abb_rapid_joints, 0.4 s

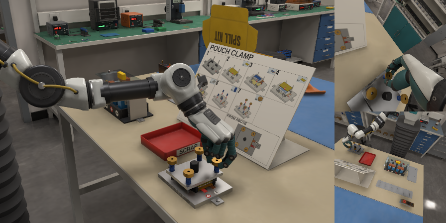R joints 37 26 51 -9 -66 55, 544 -567 73, 0 0 -100, 43 -90 0, 18, tips 14 29 125, 24 61 125, 5 62 125, -10 43 56, -22 42 51. Torso joints 415. Base. Camera 48 -1098 514, 50 77 -40, 83 -55 -1
MoveAbsJ [36.6,26.4,51.0,-8.6,-66.4,54.7], vmax, fine, tool0;
g_MoveTo 17.6;
Set_thumb [14.2,28.8,124.6];
Set_index [24.3,61.2,125.4];
Set_middle [4.7,61.8,124.9];
Set_ring [-9.6,42.8,55.8];
Set_little [-22.0,41.8,50.6];
Set_torso [415.5];
Set_base [0.0,0.0,0.0];

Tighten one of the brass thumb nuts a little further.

MoveAbsJ [36.6,26.4,50.9,-8.9,-66.6,55.0], vmax, fine, tool0;
g_MoveTo 43.8;
Set_thumb [15.0,15.5,123.7];
Set_index [24.2,76.2,124.8];
Set_middle [5.2,75.6,124.7];
Set_ring [-9.6,42.3,59.3];
Set_little [-22.0,40.3,54.1];
